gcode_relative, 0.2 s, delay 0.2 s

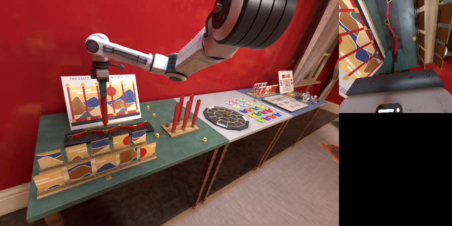R 864 176 253, 0 0 -100, -100 7 0, 15. Base. Camera 110 303 570, 72 -51 -47, -51 -85 13

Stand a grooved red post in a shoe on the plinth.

G91 G1 X-0.3 Y-0.2 Z0.3 A0.0 B0.0 C0.0 S0.0
